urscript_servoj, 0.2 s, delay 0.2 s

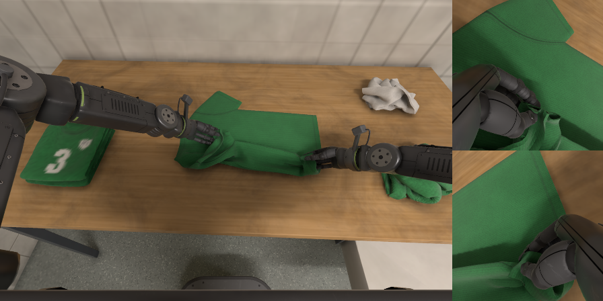R joints 88 68 -129 103 116 -8 68, 482 -244 849, 9 90 -42, 67 -36 -65, 0, tips 8 40 101, 15 50 105, 2 51 106, -11 45 102, -23 45 92. L joints 93 25 -137 84 158 -3 50, 568 28 853, -9 -90 -43, -73 -23 64, 0, tips 12 -39 102, 21 -50 105, 3 -52 106, -11 -44 103, -24 -46 92. Torso joints 736. Base. Head 0 55. Camera 126 -1 1395, 57 0 -82, 0 -100 0
servoj([1.5281, 1.1912, -2.2595, 1.7959, 2.0332, -0.1386, 1.1940]) # right
rq_move(255) # right
set_thumb([0.008, 0.040, 0.101]) # right
set_index([0.015, 0.050, 0.105]) # right
set_middle([0.002, 0.051, 0.106]) # right
set_ring([-0.011, 0.045, 0.102]) # right
set_little([-0.023, 0.045, 0.092]) # right
servoj([1.6172, 0.4358, -2.3922, 1.4710, 2.7653, -0.0469, 0.8790]) # left
rq_move(255) # left
set_thumb([0.012, -0.039, 0.102]) # left
set_index([0.021, -0.050, 0.105]) # left
set_middle([0.003, -0.052, 0.106]) # left
set_ring([-0.011, -0.044, 0.103]) # left
set_little([-0.024, -0.046, 0.092]) # left
set_torso([0.736])
set_base([0.000, 0.000, 0.0000])
set_head([-0.0006, 0.9604])

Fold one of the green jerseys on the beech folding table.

servoj([1.5284, 1.1932, -2.2648, 1.8000, 2.0291, -0.1338, 1.1956]) # right
rq_move(253) # right
set_thumb([0.017, 0.063, 0.088]) # right
set_index([0.017, 0.032, 0.097]) # right
set_middle([0.003, 0.039, 0.101]) # right
set_ring([-0.011, 0.042, 0.102]) # right
servoj([1.6148, 0.4486, -2.3930, 1.4841, 2.7596, -0.0399, 0.8738]) # left
set_thumb([0.016, -0.061, 0.089]) # left
set_index([0.017, -0.033, 0.098]) # left
set_middle([0.004, -0.041, 0.101]) # left
set_base([0.000, 0.000, 0.0002])
